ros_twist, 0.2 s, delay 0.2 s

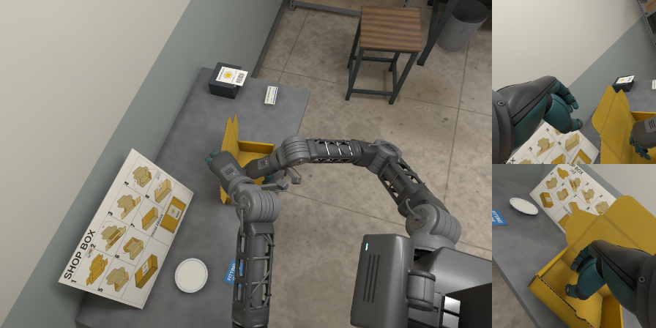R 547 -293 892, 9 2 -100, 92 37 10, 34, tips 15 25 123, 21 73 125, 4 76 125, -12 75 122. L 596 -203 1151, 36 -25 -90, -73 52 -44, 22, tips 15 -28 124, 21 -65 125, 4 -65 125, -12 -65 121. Base. Camera 347 133 1973, 22 -40 -89, -94 -34 -8

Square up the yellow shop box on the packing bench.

right_twist: {linear: {x: -0.066, y: -0.037, z: -0.039}, angular: {x: 0.04, y: -0.16, z: -0.19}}
right_gripper: {position: 0.029}
right_thumb: {thumb_x: 0.000, thumb_y: 0.009, thumb_z: -0.001}
right_index: {index_x: 0.000, index_y: -0.008, index_z: -0.001}
right_middle: {middle_x: 0.000, middle_y: -0.006, middle_z: 0.001}
right_ring: {ring_x: 0.000, ring_y: -0.008, ring_z: 0.000}
left_twist: {linear: {x: 0.000, y: 0.000, z: 0.000}, angular: {x: 0.00, y: 0.00, z: 0.00}}
left_gripper: {position: 0.022}
left_thumb: {thumb_x: 0.000, thumb_y: 0.000, thumb_z: 0.000}
left_index: {index_x: 0.000, index_y: 0.000, index_z: 0.000}
left_middle: {middle_x: 0.000, middle_y: 0.000, middle_z: 0.000}
left_ring: {ring_x: 0.000, ring_y: 0.000, ring_z: 0.000}
cmd_vel: {linear: {x: 0.000, y: 0.000}, angular: {z: 0.00}}
